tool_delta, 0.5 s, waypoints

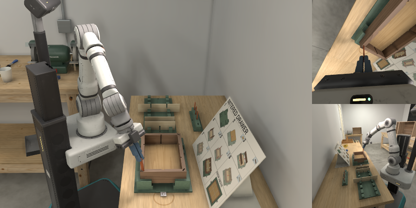R -56 723 892, 39 90 -19, 69 -15 71, 3. Camera 1717, 0 48 88, 100 -1 0

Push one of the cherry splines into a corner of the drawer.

R504509507513501494497
